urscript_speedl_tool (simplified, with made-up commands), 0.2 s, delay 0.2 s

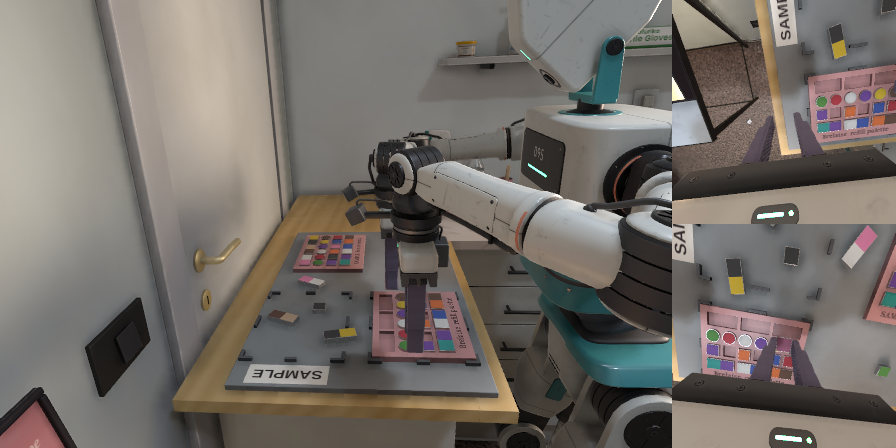R 98 427 816, -1 100 1, 6 -1 100, 27. L 102 393 564, 0 100 1, 9 -1 100, 37. Base. Camera 509, -2 34 94, 100 5 0

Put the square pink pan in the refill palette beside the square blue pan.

right: speedl(in_tool([-0.094, -0.082, 0.055, -0.01, 0.02, 0.05]), a=5)
right: rq_move(211)
left: speedl(in_tool([0.000, 0.000, 0.000, 0.00, 0.00, 0.00]), a=5)
left: rq_move(181)
set_base([0.000, 0.000, 0.00])
